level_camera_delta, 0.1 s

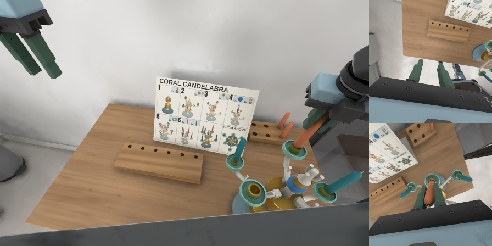R 299 291 247, 7 99 14, 91 0 -41, 17. L -265 167 280, 0 100 0, 97 0 -24, 37. Base. Camera 668, 0 75 66, 100 0 0

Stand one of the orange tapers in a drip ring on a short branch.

R500504500500500500495 L500500500 B500500500
